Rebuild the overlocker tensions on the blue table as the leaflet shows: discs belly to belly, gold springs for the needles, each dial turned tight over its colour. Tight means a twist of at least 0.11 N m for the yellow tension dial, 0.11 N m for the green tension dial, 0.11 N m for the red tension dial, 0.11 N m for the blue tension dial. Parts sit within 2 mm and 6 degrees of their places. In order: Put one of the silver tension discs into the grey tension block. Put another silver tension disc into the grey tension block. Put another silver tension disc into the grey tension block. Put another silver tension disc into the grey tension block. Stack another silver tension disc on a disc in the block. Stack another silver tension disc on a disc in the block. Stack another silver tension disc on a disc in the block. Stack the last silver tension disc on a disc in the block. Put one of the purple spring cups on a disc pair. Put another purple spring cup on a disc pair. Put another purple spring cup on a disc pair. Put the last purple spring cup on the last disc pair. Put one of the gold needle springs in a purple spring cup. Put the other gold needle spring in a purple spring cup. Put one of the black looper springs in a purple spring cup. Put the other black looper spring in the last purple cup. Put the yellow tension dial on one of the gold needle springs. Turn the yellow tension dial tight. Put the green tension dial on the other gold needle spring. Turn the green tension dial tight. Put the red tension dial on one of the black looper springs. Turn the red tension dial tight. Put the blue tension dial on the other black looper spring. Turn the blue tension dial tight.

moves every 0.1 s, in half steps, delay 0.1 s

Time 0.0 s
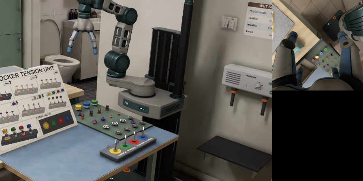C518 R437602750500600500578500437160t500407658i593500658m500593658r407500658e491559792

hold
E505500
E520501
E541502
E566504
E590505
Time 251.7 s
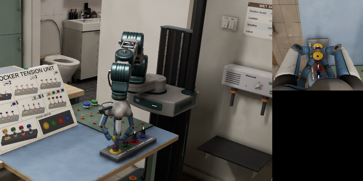C518 R492653595501600500489500599038t500471658i528500657m500528657r472500657e501573665

R500498500500434500500
R499500502500408500500
R499500502500394500500
R500500500500390500500e493512502
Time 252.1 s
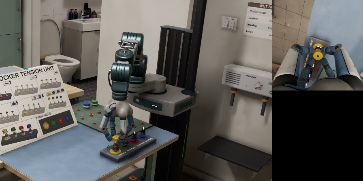C518 R492653595500600500441500580038t500471658i528500657m500528657r472500657e501574665

R500498500500388500500
R500500500500388500500
R500500500498388499500
R500500500498388499500
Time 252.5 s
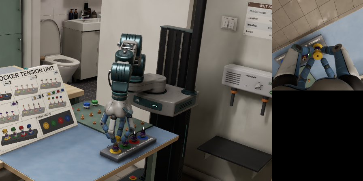C518 R493653595500600500401500513038t500471658i528500657m500528657r472500657e500576666

R499500502500388500500
R500500500500388500500e496510502
R500500500500388500500
R499500502500388500500
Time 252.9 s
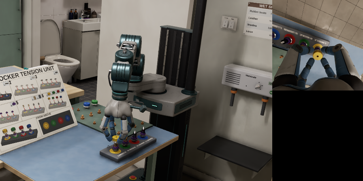C518 R492653595500600500422500437038t500471658i528500657m500528657r472500657e499577666

R500500500500388500500e496512502
R501500498500390500500
R500500500500390500500
R500500500500388500500
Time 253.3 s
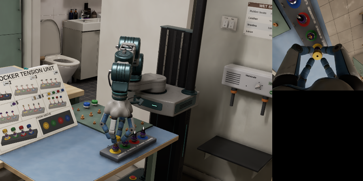C518 R492653595500600500492500400038t500471658i528500657m500528657r472500657e498579666

R500500500500388500500
R500500500500388500500e498512503
R500500500500388500500
R500500500500388500500
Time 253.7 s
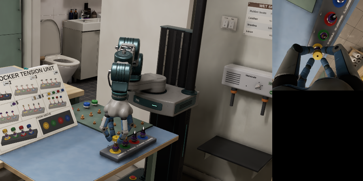C518 R493653595500600500567500426038t500471658i528500657m500528657r472500657e498581666

R500498500500388500500
R500500500500388500500
R500500500500388500500e499510504
R500500500500388500500
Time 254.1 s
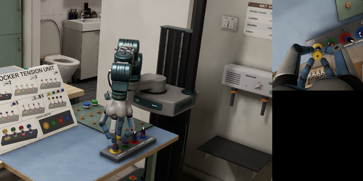C518 R492653595500600501600500497038t500471658i528500657m500528657r472500657e497582666

R502500501500388500500
R500498500498388499500
R500500500498400499500
R499500502499420502500
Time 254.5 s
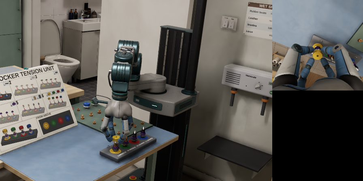C518 R492653595501600500571499570038t500471658i528500657m500528657r472500657e497583667

R500500500499446502500
R500500500500474500500
hold
R500500500
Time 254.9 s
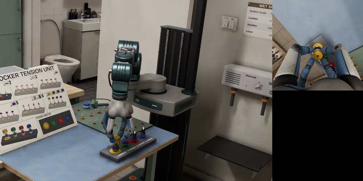C518 R492653595500600500545500589038t500471658i528500657m500528657r472500657e497583667

hold
hold
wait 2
R500502500e499506502
Re499506502
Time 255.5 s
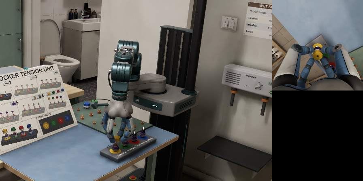C518 R492653595500600500545500589038t500471658i528500657m500528657r472500657e497584667

hold
hold
Rt500506500i495500500m500496500r505500500
hold
Rt500506500m500496500
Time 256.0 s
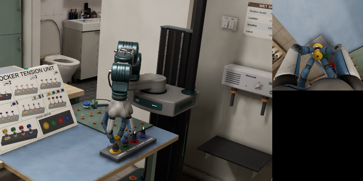C518 R492654595500600500546500589034t500474658i526500657m500527657r473500657e497584667

R500502500i495500500m500496500r505500500
Ri499500500m500499500r501500500
Rt500505498i494500498m500495498r505500498
Rt500507496i490500495m500491495r509500495
Rm500491496r509500496
R500500500500504500500t500506497
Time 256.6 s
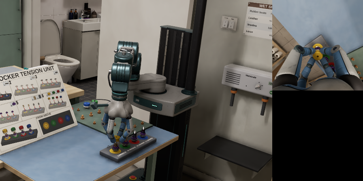C518 R492654595500600500546500589027t500478657i523500657m500524657r477500657e497584667

R500500500500524500500
R500500500500550500500
R500500500500580500500
R500500500500600500500e500498500
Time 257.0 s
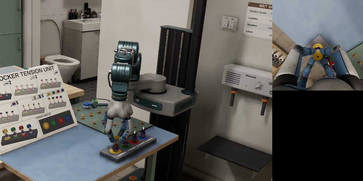C518 R492654595500600500566500575027t500478657i523500657m500524657r477500657e497583667

R502500501500610500500
R502498501500612500500
R500498500500612500500
R500500500500612500500e501496498
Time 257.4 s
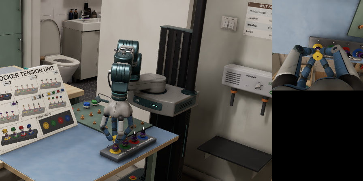C518 R492654595500600500600500506027t500477657i523500657m500524657r477500657e497582667

R500500500500612500500
R500498500500612500500
R500498500500612500500
R501498498500612500500
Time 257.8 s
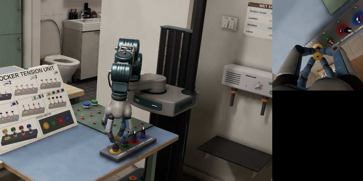C518 R492654595500600500573500432027t500477657i523500657m500524657r477500657e498580667

R501498498501612498500e500498497
R501498498501612498500
R500498500500612500500
R500498500500612500500e500494503
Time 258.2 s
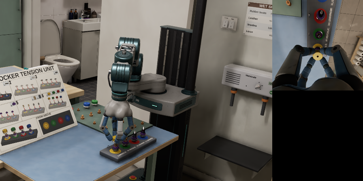C518 R492654595500600500501500400027t500477657i523500657m500524657r477500657e498579666

R500498500500612500500
R500498500500612500500
R500498500500612500500
R500498500500612500500
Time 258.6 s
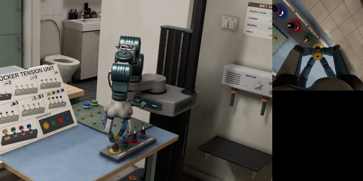C518 R492654595500600500428500430027t500477657i523500657m500524657r477500657e499577666

R500498500500612500500e500498500
R500498500500612500500
R500498500500612500500
R500498500500612500500
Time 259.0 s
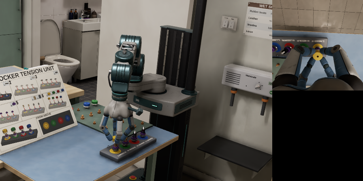C518 R493654595500600500400500503027t500477657i523500657m500524657r477500657e500576665

R500498500500612500500
R500498500499612502500
R500498500499612502500e503496500
R500498500500608500500
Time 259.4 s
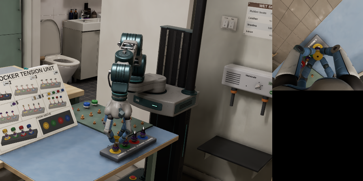C518 R493654595500600500434500575027t500477657i523500657m500524657r477500657e501574665

R500498500500592500500
R500498500500570500500
R500498500500538500500
R500498500500514500500
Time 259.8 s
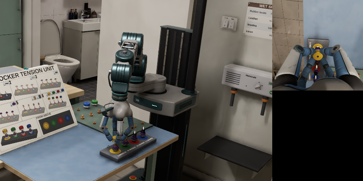C518 R492654595500600500487500599027t500477657i523500657m500524657r477500657e501574665

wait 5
R500496500
hold
hold
Rt500503499i496500498m500496498r504500498
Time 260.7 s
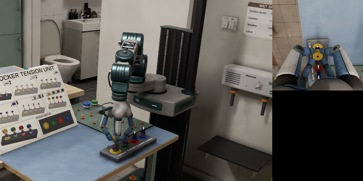C518 R492654595500600500490500599028t500477657i524500657m500524657r477500657e501574665

Rt500499500i500500499m500499500r501500500
Rt500498500i502500500m500502500r498500500
Rt500496500i504500500m500504500r496500500
hold
Ri502500500
Rt500498500i501500500
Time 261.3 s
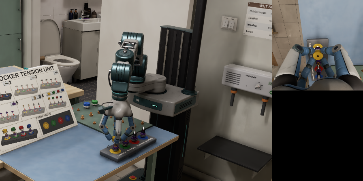C518 R492653595500600500490500599036t500473657i527500657m500528657r473500657e501573665

Rr499500500
R500500503500486500500i501500500
R500500503500462500500
R500500500500434500500
R500500500500410500500
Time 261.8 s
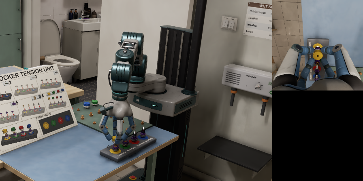C518 R493653595500600500472500596038t500472657i528500657m500528657r472500657e501574665

R500500500500394500500
R500500500500388500500e493514502
R500500500500388500500
R499500502500388500500
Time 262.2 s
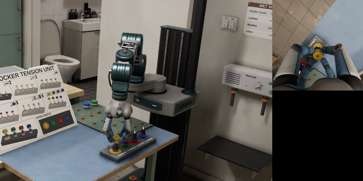C518 R493653595500600500414500550038t500472657i528500657m500528657r472500657e500576666

R500498500500388500500
R501500498500388500500
R500502500501388498500
R499500502501388498500e493512502
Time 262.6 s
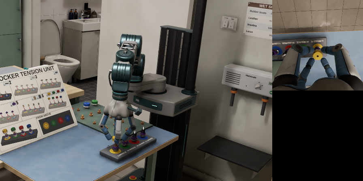C518 R493653595500600500404500472038t500472657i528500657m500528657r472500657e499576666

R499500502500390500500
R500500500500390500500
R501500498500388500500
R500500500500388500500e496512499
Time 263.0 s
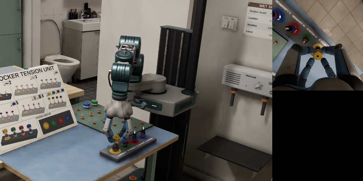C518 R493653595500600500453500412038t500472657i528500657m500528657r472500657e499578666

R499500502500388500500
R499500502500388500500
R501500498500388500500
R501500498500388500500
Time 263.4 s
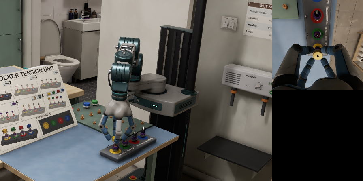C518 R492654595500600500532500405038t500472657i528500657m500528657r472500657e498580666

R500500500500388500500e497512500
R500500500500388500500
R500500500500388500500
R502500501500388500500
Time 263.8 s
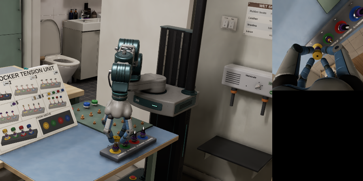C518 R492653595500600500591500458038t500472657i528500657m500528657r472500657e497582666

R502500501500388500500e499508502
R500498500500388500500
R498500499500390500500
R500500500500390500500e499510502
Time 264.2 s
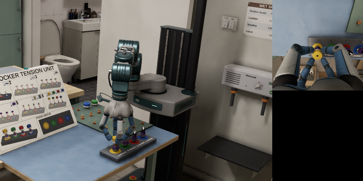C518 R493653595500600500593500537038t500472657i528500657m500528657r472500657e497583666

R500500500500400500500
R499500502498418499500
R500500500498446499500
R500500500500474500500
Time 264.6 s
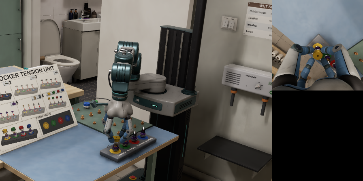C518 R493654595500600500551500586038t500472657i528500657m500528657r472500657e497584667

hold
R500500500
hold
hold
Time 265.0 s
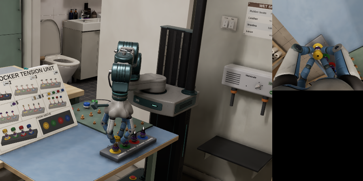C518 R493654595500600500545499589038t500472657i528500657m500528657r472500657e497584667

hold
hold
R500502500
hold
hold
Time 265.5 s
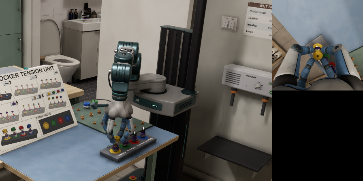C518 R493654595500600500545499589038t500472657i528500657m500528657r472500657e497584667

hold
Rt500505500i496500500m500496500r504500500
hold
Rt500505500i496500500m500496500r504500500
Ri496500500m500496500r505500500
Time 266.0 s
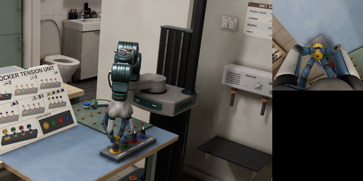C518 R493654595500600500545499589030t500476658i525500657m500525657r475500657e497584667

Rt500499500i501500500m500496500
Rt500501500i499500500m500499500r501500500
R500502500t500505498i494500498m500495498r504500498
Rt500506498i492500497m500494497r505500497
R500502500500504500500r506500497
R500500500500526500500
R500500500500552500500
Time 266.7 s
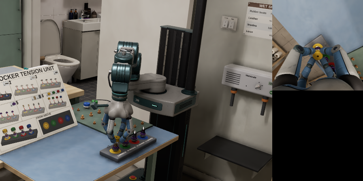C518 R493654595500600500548500588028t500477657i524500657m500524657r477500657e497584666

R500500500500580500500t500505498i493500497m500494497e499500504
R500500500500600500500i492500497m500493497r507500497
R500500500500610500500t500506497i491500496m500492496
R500500500500614500500r508500496
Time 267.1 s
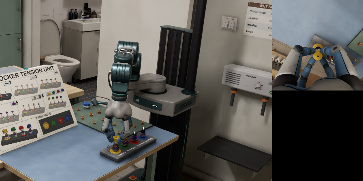C518 R492654595500600500589500545028t500477657i524500657m500524657r477500657e497583667

R502500501500614500500r508500497e502494501
R502500501500612500500t500506498m500492497
R502498501500612500500
R502498501500614500500
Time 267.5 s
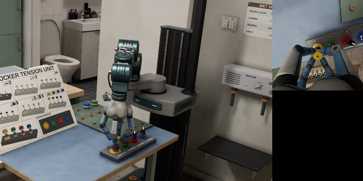C518 R492654595500600500594500465028t500477657i524500657m500523657r477500657e498581667

R500500500501614498500
R500500500501612498500e498500496
R500500500500612500500
R502500501500614500500
